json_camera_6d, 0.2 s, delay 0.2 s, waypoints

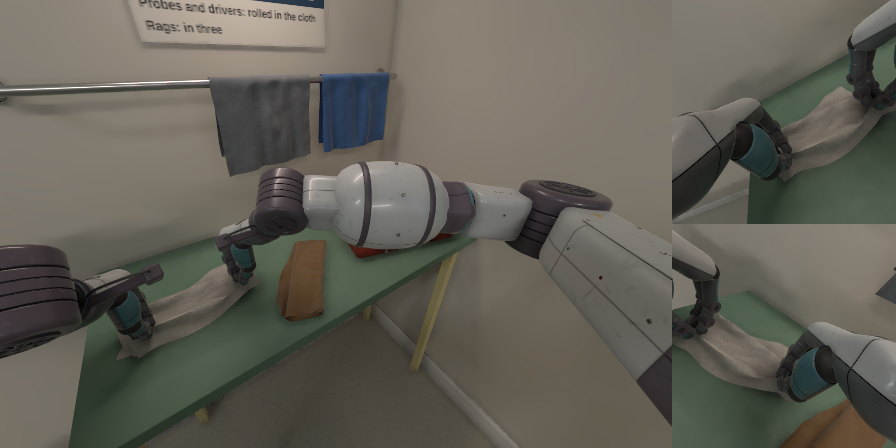R -207 116 550, -12 87 49, -71 -41 56, 0, tips 22 53 151, 30 67 153, 6 67 153. L -344 184 444, 3 79 61, 63 46 -63, 0, tips 23 -49 151, 30 -68 153, 6 -68 153. Base. Head -17 33. Camera 437, 0 -84 -54
{"right": {"position": [-0.207, 0.116, 0.550], "rotation": [-0.690, 0.283, -0.666, -0.714, -0.414, 0.564], "gripper": 0.000, "thumb": [0.022, 0.053, 0.151], "index": [0.030, 0.067, 0.153], "middle": [0.006, 0.067, 0.153]}, "left": {"position": [-0.344, 0.184, 0.444], "rotation": [0.773, -0.406, 0.487, 0.633, 0.455, -0.626], "gripper": 0.000, "thumb": [0.023, -0.049, 0.151], "index": [0.030, -0.068, 0.153], "middle": [0.006, -0.068, 0.153]}, "base": [0.000, 0.000, 0.000], "head": [-0.297, 0.576]}

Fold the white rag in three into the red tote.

{"right": {"position": [-0.211, 0.096, 0.544], "rotation": [-0.690, 0.283, -0.666, -0.714, -0.419, 0.561], "gripper": 0.000, "thumb": [0.023, 0.058, 0.150], "index": [0.030, 0.062, 0.151], "middle": [0.006, 0.066, 0.153]}, "left": {"position": [-0.348, 0.165, 0.436], "rotation": [0.774, -0.402, 0.489, 0.633, 0.465, -0.619], "gripper": 0.000, "thumb": [0.023, -0.055, 0.149], "index": [0.029, -0.064, 0.152], "middle": [0.006, -0.068, 0.152]}, "base": [0.000, 0.000, 0.000], "head": [-0.297, 0.575]}
